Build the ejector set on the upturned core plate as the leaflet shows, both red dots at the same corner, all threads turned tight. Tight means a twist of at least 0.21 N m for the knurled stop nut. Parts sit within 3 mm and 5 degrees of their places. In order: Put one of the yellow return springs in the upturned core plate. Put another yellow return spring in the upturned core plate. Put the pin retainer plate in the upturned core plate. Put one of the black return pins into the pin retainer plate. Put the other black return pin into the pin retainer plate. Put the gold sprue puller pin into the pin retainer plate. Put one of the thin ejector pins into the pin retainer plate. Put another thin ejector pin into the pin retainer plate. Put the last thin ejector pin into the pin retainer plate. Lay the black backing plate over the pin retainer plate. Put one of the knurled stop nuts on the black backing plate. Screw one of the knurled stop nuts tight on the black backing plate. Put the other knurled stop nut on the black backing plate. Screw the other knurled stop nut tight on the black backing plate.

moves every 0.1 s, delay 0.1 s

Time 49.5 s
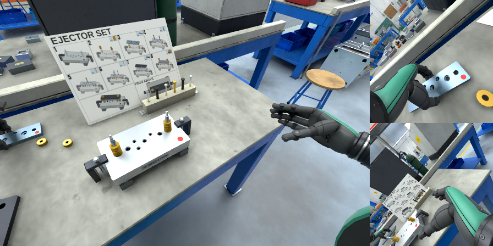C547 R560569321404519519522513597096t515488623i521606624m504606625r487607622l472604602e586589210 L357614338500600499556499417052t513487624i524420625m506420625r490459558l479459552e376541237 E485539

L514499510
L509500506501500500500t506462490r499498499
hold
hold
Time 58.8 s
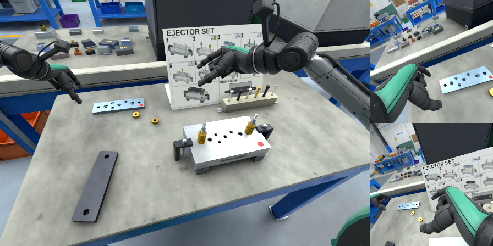C547 R510558359423563500503503600053t515500625i515593626m506544575r490540566l479539560e603564281 L409594374527596507531498405052t515499624i515407625m506456574r490460566l479461560e391540263 E485539

R448498533502494487500 L496527516503511496500t500501500
R446498535502494487500 L498514508
R446497535502494487500 L500503502501501500500
R447497534502495486500
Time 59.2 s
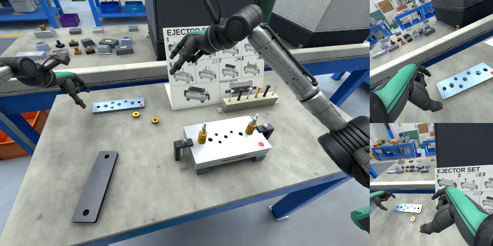C547 R488558374436577494494502600053t515500625i515593626m506544574r490540567l479539560e577562302 L408602378531595506521499402053t515500624i515407625m506456574r490460566l479461560e396545267 E485539

R448503534503495486500
R449512534503494486500
R460529527503495487500
R475546516504496489500
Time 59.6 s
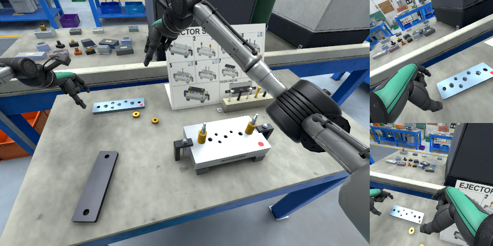C547 R469564388454589491486502599053t515500625i515593626m506544574r490540567l479539560e551551311 L408602378530595506522500402053t515500624i515407625m506456574r490460566l479461560e396545267 E485539

R489558507503496492500
R496562502503497494500
R499563500503498494500e497519493
R499561499502497494500e496516493
